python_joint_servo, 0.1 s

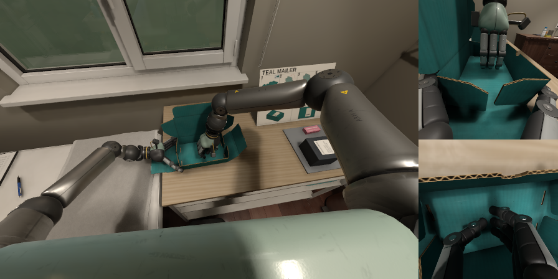R joints 86 20 -111 93 -57 0 67, 497 -21 22, -2 20 -98, -11 97 20, 4, tips 0 -11 144, 23 10 147, 0 11 147, -23 11 147. L joints 27 41 -45 74 -56 40 101, 498 96 39, 4 -98 -17, -100 -4 0, 126, tips 0 96 132, 23 -92 137, 0 -84 141, -23 -82 142. Torso joints 734. Base. Head -5 55. Camera 125 -4 670, 57 -5 -82, -9 -100 0
right.servo_j([1.507, 0.345, -1.943, 1.629, -0.996, -0.007, 1.161])
right.gripper.move(0.004)
right.move_thumb(0.000, -0.011, 0.144)
right.move_index(0.023, 0.010, 0.147)
right.move_middle(0.000, 0.011, 0.147)
right.move_ring(-0.023, 0.011, 0.147)
left.servo_j([0.480, 0.710, -0.789, 1.298, -0.983, 0.701, 1.758])
left.gripper.move(0.126)
left.move_thumb(0.000, 0.096, 0.132)
left.move_index(0.023, -0.092, 0.137)
left.move_middle(0.000, -0.084, 0.141)
left.move_ring(-0.023, -0.082, 0.142)
torso.move(0.734)
base.move(0.000, 0.000, 0.000)
head.move(-0.087, 0.961)

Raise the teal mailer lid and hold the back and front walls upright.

right.servo_j([1.490, 0.346, -1.951, 1.614, -0.976, -0.010, 1.145])
right.gripper.move(0.018)
right.move_thumb(0.000, -0.025, 0.149)
right.move_index(0.023, 0.010, 0.146)
right.move_middle(0.000, 0.010, 0.147)
right.move_ring(-0.023, 0.011, 0.146)
left.servo_j([0.485, 0.703, -0.800, 1.300, -0.992, 0.701, 1.754])
left.move_thumb(0.002, 0.093, 0.134)
left.move_index(0.022, -0.089, 0.140)
left.move_middle(0.000, -0.073, 0.146)
left.move_ring(-0.023, -0.073, 0.146)
torso.move(0.733)
head.move(-0.085, 0.961)
